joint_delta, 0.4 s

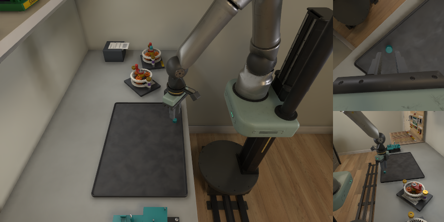R joints -44 21 -22 125 13 36 48, 404 166 52, 0 0 -100, 57 82 0, 28. Torso joints 512. Base. Camera 441 762 662, 0 -71 -71, -100 0 1

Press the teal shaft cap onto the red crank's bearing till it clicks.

R502510508505509483495500 B500500500
